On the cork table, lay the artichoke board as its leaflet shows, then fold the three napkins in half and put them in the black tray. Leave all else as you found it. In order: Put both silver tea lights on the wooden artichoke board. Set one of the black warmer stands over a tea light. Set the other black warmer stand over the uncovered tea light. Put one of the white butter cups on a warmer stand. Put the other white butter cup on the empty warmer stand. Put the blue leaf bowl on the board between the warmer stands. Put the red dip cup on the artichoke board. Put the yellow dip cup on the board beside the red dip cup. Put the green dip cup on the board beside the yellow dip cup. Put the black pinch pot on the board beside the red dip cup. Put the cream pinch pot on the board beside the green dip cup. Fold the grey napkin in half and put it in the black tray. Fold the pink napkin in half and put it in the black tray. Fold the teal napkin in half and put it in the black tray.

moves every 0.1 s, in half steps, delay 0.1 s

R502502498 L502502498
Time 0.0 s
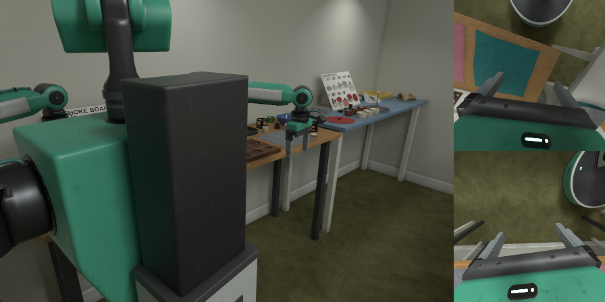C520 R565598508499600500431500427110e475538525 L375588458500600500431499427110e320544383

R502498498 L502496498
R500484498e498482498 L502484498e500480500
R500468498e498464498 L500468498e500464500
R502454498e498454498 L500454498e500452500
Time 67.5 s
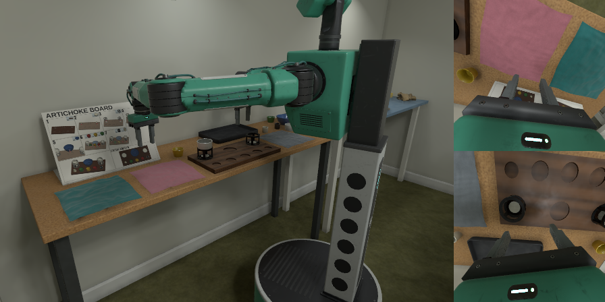C520 R522594614499600500441499419086e588538677 L417596532500600500432500427046e459533449

R574504572500510498500
R574506570500510500500
R574506570500508500503
R574506572500508500500
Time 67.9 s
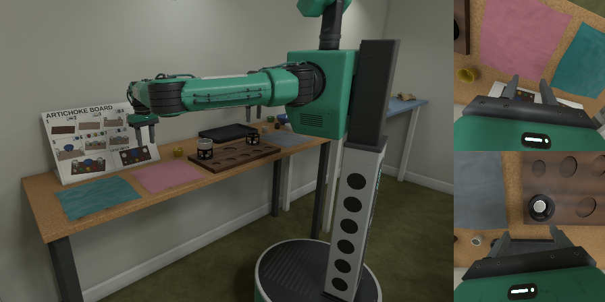C520 R537594629499600500436500423086e610537683 L417596532500600500432500427046e459533449

R574506572500510500500
R574506570500510500500e609484497
R574504570500510498500
R574504570502508498500
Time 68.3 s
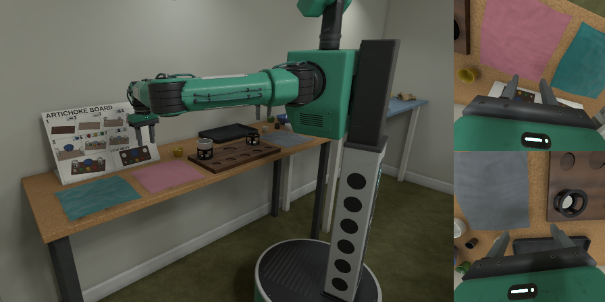C520 R552595644499600500431499428089e634536684 L418596533500600500432500427046e459532449

R574506572502508500500
R574506570500508500500
R574506570500508500500
R574504570500508500500
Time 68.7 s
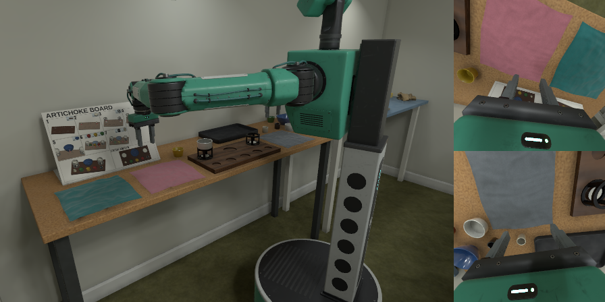C520 R567596659500600500427499432089e656534680 L418596533500600500432500427046e459532449

R574504570502508500500
R574504570502506500500
R574506570500506500500
R571506568
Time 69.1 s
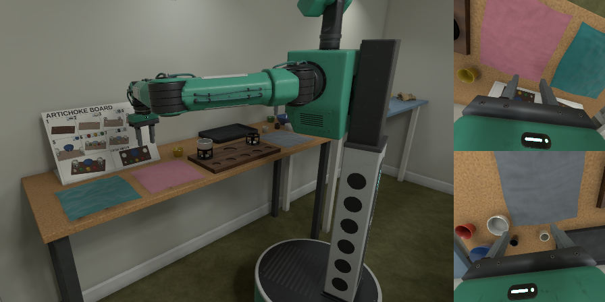C520 R582597674499600500423500436089e673532672 L418596533500600500432500427046e459532449

R571506568500504498500
R569516564
R562528557
R540546536
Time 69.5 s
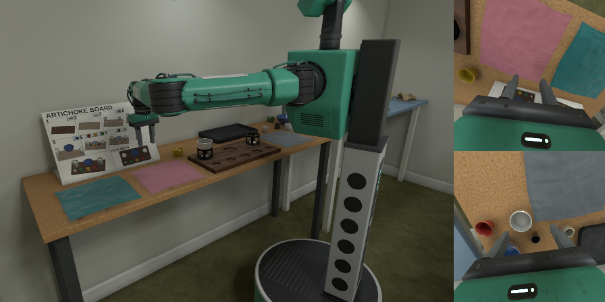C520 R596599688500600499422499437089e684529665 L418596533500600500432500427046e459532449

R519556515
R505550503
R502538500
R502520498
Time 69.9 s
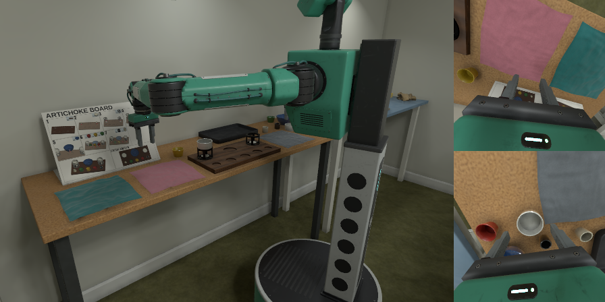C520 R600609692500600499422500437089e685529664 L418596533500600499432500427046e459532449

hold
hold
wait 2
R499502496
R497500494
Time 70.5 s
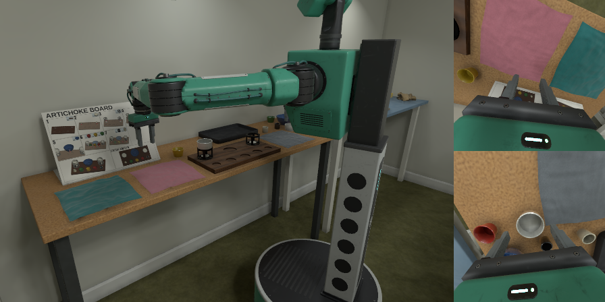C520 R600611692500600500422500438089e685529665 L418596533500600499432500427046e459532449

hold
R500500498
hold
hold
R502514500
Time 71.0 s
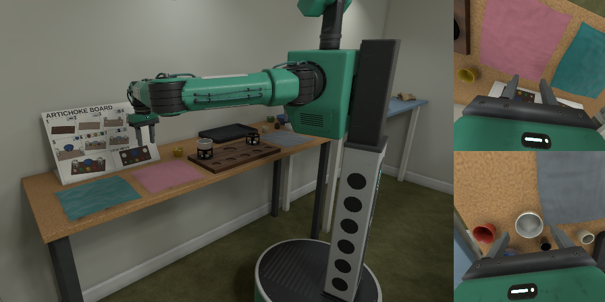C520 R599611692500600500422500437089e685529665 L418596533500600499432500427046e459532449

R502530500500500500497
R502542498
R502546498
R500540498
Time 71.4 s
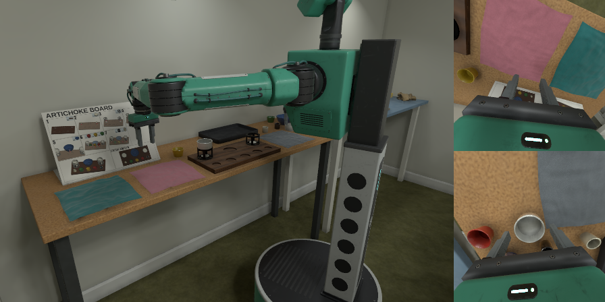C520 R599617692500600499422500437086e683530666 L418596533500600499432500427046e459532449

R500528498
R502516498
hold
hold
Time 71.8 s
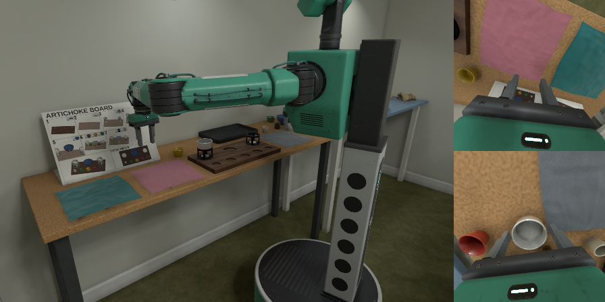C520 R599622692500600499422500438086e682531667 L418596533500600499432500427046e459532449

R500500498502500502493
hold
R502500498500500500493
R502500500500500500493
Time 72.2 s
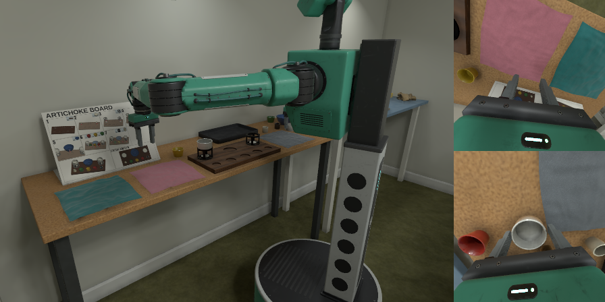C520 R599622692500600500422500437076e682530667 L418596533500600499432500427046e459532449

R502500500500500500493
R502500498500500500493
hold
hold
R500500500500500500493
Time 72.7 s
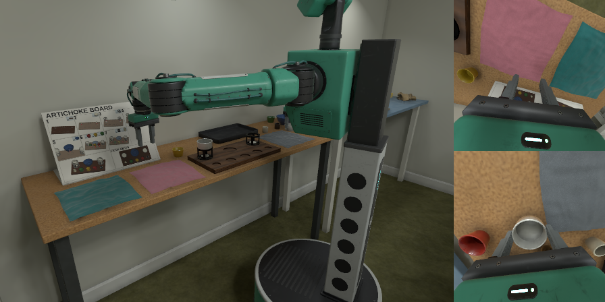C520 R599622692500600500422500437070e682530667 L418596533500600499432500427046e459532449

R500500500500500500504
hold
hold
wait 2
R502486498
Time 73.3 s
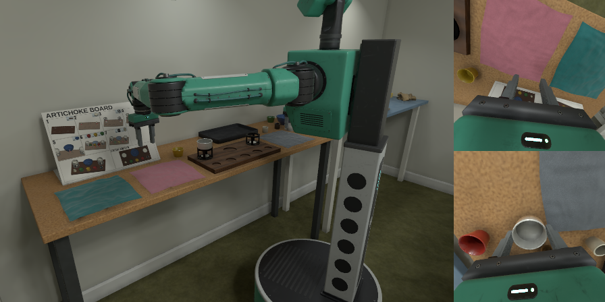C520 R599622692500600500422500437070e682530667 L418596533500600499432500427046e459532449

R502468498
R500448498
R497434496e515502490 Le501500504
R492422487
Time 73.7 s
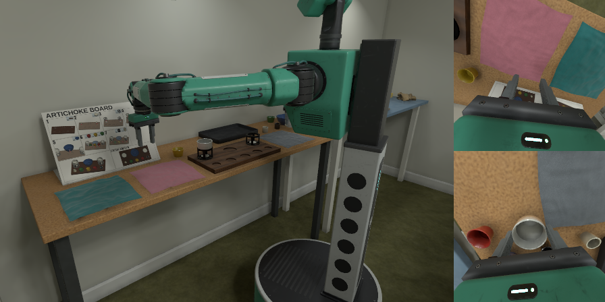C520 R599612692500600500422500437070e685530665 L418596533500600500432500427046e459532449

R482416476
R465428457
R448450439
R438474427
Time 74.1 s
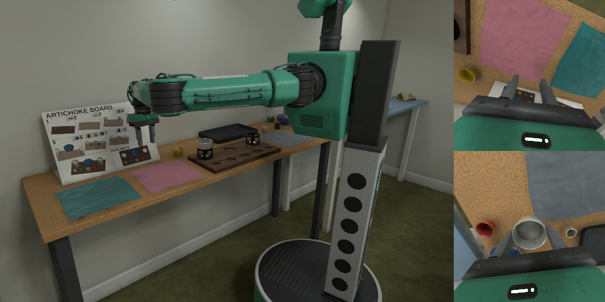C520 R594599685500600500422500438070e685530665 L418596533500600500432499427046e459532449

R433488423
R433496421e437508540
R435498421e431504539
R433498421e423504540 Le498502500
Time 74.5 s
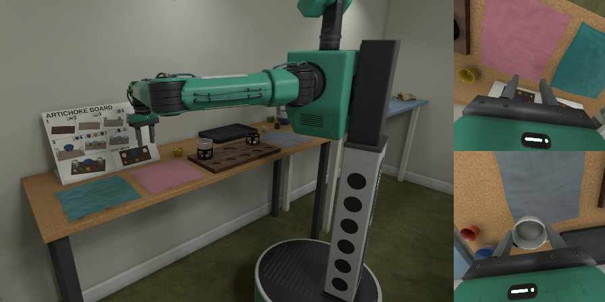C520 R580596670500600500422500437070e675532671 L418596533500600499432500427046e459532449

R433498421e417508539
R433494423
R435496421
R435496421
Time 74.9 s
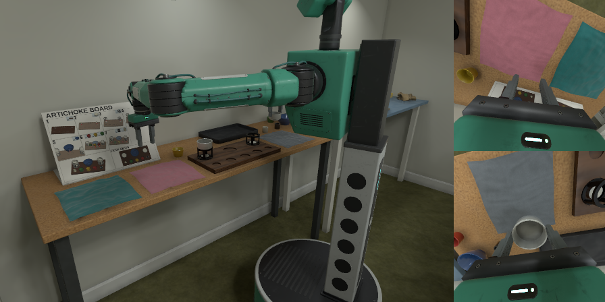C520 R566595654500600500422500438070e658533679 L418596533500600499432500427046e459533449

R435496421
R433496423
R433498423e384506512
R433498421e379500505
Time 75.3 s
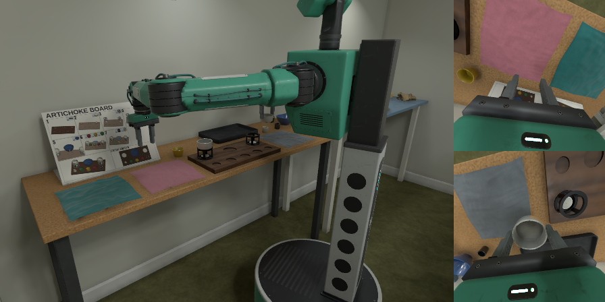C520 R553594637500600500422500437070e636536684 L418596533500600499432500427046e459533449

R435496423
R437498423
R440504428
R458524448
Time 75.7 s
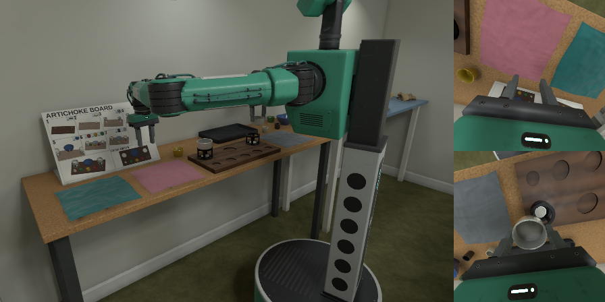C520 R539594621500600500422500437070e611537684 L417596532500600499432500427046e459532449

R477544469500500502500
R492548487
R500536498e493510497
R502520500
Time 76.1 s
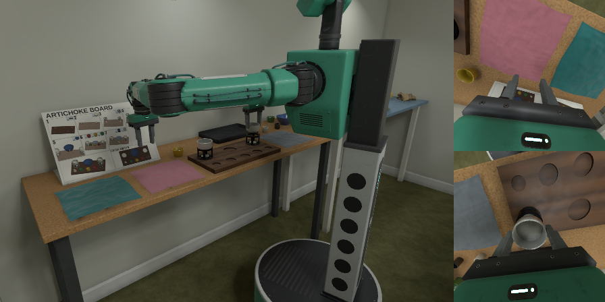C520 R534601615500600500422500438070e600542681 L417596532500600500432500427046e459533449

hold
hold
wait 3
R504502501
hold
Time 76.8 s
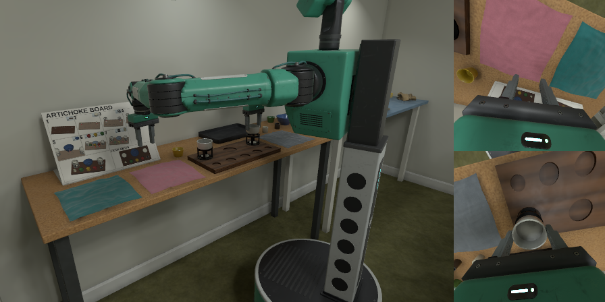C520 R534603615500600500422500438070e600542681 L417596532500600500432500427046e459533449

R504502501
hold
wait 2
R502508500
R502514498
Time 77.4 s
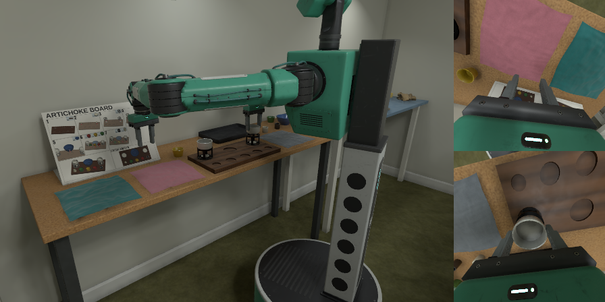C520 R534603616500600500422500438070e600543681 L417596532500600500432500427046e459533449

R502518498
R502514500
R502512500
R502508500
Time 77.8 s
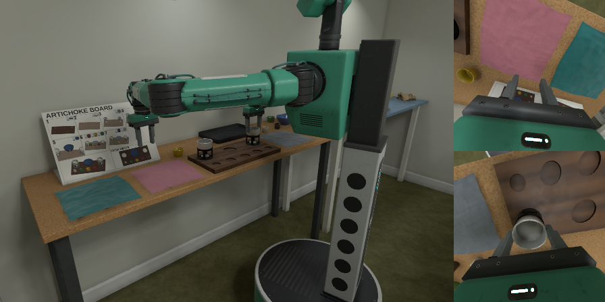C520 R534606615500600500422500438070e600544681 L417596532500600500432500427046e459533449

R502506500
hold
hold
R504504499500500500516
hold
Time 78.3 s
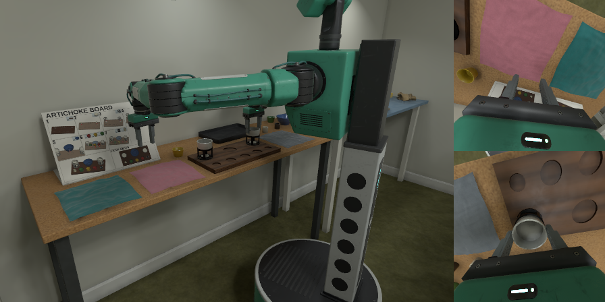C520 R534607615500600500422500438070e600545681 L418596532500600500432500427046e459533449

R502502500
hold
R502500500
hold
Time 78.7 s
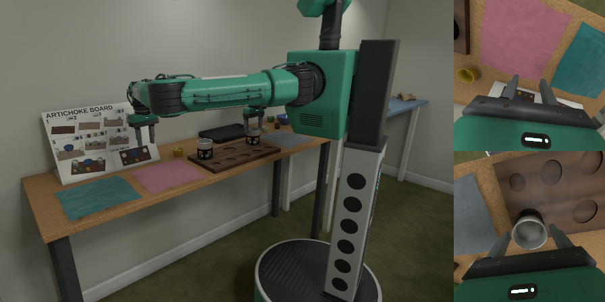C520 R534607615500600500422500438086e600545681 L417596532500600500432500427046e459533449

hold
R502486500
R502468502
R505448503
R507440509
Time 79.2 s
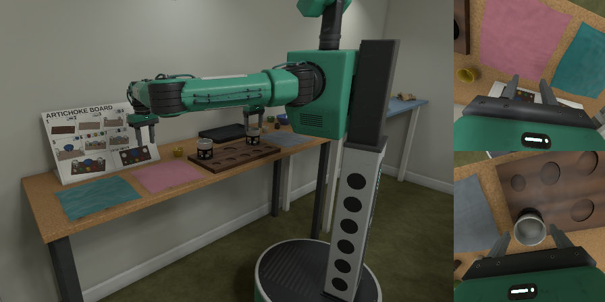C520 R534600616500600500422500438086e600542681 L417596532500600500432500427046e459533449

R526450534
R542466562e580472518
R555484581e602476517
R558496588500500500497
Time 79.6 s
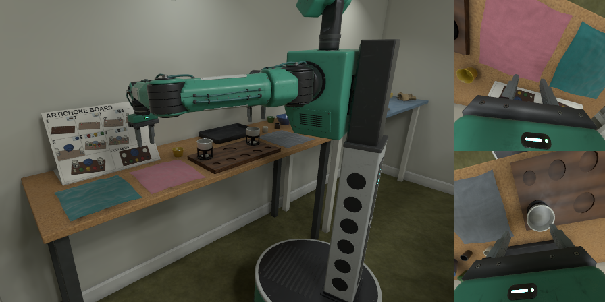C520 R541592627500600500422500438086e615536684 L417596532500600500432500427046e459533449

R558504588
R556504586500500500495
R556504584498500502500
R556502584497500505495
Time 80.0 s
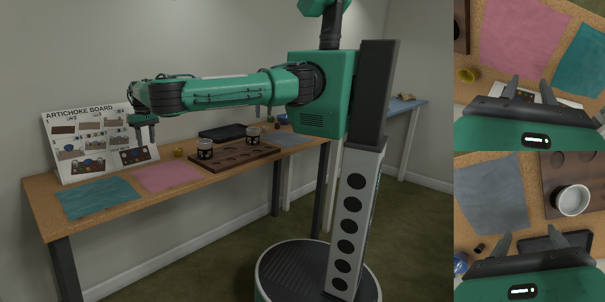C520 R551593643499600499422499437078e633535684 L418596532500600500432500427046e459533449

R558502586497498505500
R556504586497498505495
R556504584497500505500
R556502584497500505495
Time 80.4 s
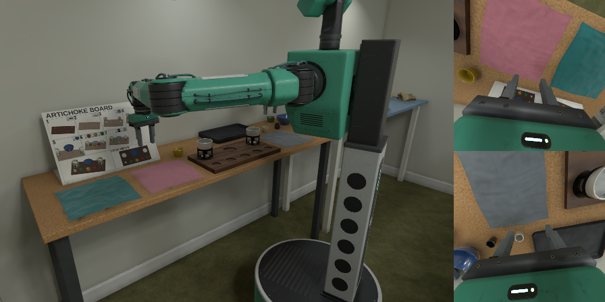C520 R563593661496600496423494437068e654534680 L418596533500600500432500427046e459533449

R556502584497498505500
R556504584497498505494
R556504584495498507500
R555502582495500507495
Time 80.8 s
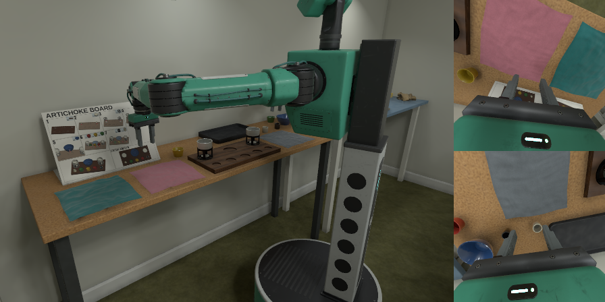C520 R575593681491599492424488436057e672532673 L418596533500600500432500427046e459533449

R556502584495500507500
R554502585497498505495
R554502585497498505500
R553502583495498507495
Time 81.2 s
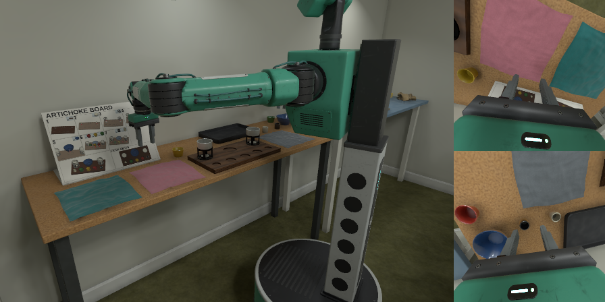C520 R585594697488599489425484436047e678531670 L418596533500600500432500427046e459533449

R555502582495500507500
R555502582497500507494
R555502582497498505500
R556502584497498505500
